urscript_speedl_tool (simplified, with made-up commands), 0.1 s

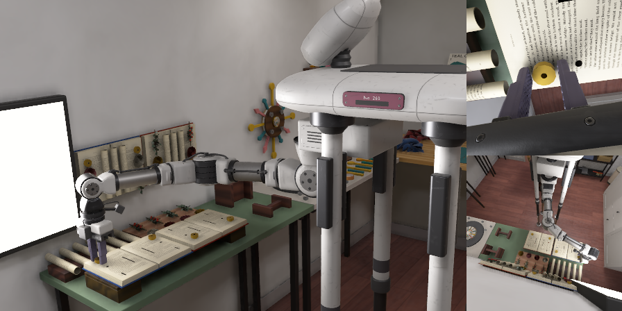R -430 637 1342, 0 100 -1, 80 0 -59, 30. Base. Camera 723, -1 25 97, 100 5 0

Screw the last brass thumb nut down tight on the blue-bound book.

speedl(in_tool([0.000, 0.000, 0.000, 0.02, 0.02, -2.11]), a=5)
rq_move(184)
set_base([0.000, 0.000, 0.00])
